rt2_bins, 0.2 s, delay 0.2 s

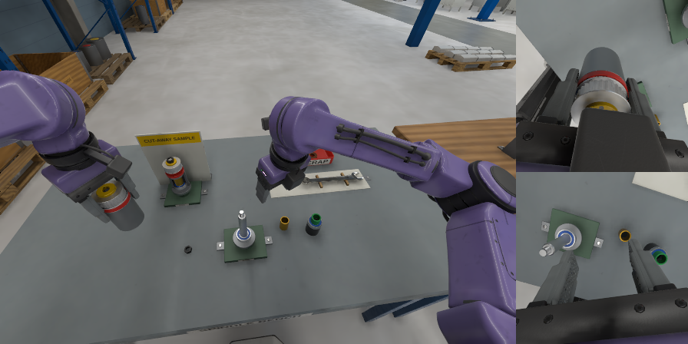R 437 -84 208, 20 10 -98, 46 -89 0, 62. L 407 242 247, 0 0 -100, 79 -61 0, 55. Base. Head -7 46. Camera 131 -9 589, 69 -8 -72, -12 -99 0

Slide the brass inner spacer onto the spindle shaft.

0 130 122 96 125 134 124 128 128 128 128 128 128 128 133 128 128 128 128 128
